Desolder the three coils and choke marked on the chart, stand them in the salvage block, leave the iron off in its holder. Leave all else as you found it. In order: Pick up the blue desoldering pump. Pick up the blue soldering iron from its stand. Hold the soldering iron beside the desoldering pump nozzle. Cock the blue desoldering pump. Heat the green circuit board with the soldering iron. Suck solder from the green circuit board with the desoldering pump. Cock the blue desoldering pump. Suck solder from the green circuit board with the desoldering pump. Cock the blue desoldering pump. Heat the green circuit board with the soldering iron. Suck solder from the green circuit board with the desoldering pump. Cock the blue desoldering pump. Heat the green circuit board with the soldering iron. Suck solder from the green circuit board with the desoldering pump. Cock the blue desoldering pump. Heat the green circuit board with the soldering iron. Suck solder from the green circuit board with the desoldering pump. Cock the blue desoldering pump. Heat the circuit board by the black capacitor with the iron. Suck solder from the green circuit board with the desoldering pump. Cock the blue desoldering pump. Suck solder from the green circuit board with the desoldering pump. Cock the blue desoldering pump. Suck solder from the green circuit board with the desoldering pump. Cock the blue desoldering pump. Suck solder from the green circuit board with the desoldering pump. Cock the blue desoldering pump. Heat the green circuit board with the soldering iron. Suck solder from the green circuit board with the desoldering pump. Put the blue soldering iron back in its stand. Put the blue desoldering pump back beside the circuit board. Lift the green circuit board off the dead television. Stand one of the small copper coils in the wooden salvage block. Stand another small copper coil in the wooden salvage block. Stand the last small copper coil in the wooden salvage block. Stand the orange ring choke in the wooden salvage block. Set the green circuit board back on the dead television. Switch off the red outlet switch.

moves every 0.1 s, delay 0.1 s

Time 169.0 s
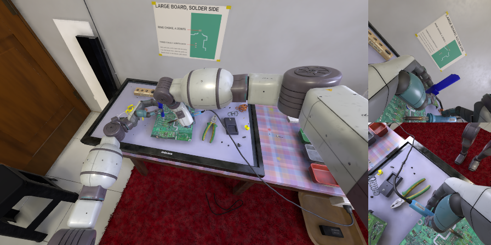C552 R508648381526569567527561426013t519542652i530575654m506576655e580564327 L465642386600499509509504401016t521457652i530419653m506422654e411648241 E500552

R506492498 L500489499
hold
hold
L500500501
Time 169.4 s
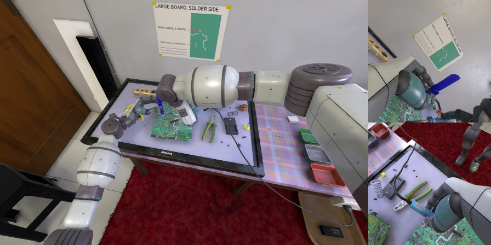C552 R509645380526570567527561426013t519542652i530575654m506577655e582563327 L465638385600499509509504401016t521457652i530419653m506422654e409648241 E500552

Rt501528489
Lt500489497i500506499
R502498499 L499499498
R514488490 L492495490499500500500
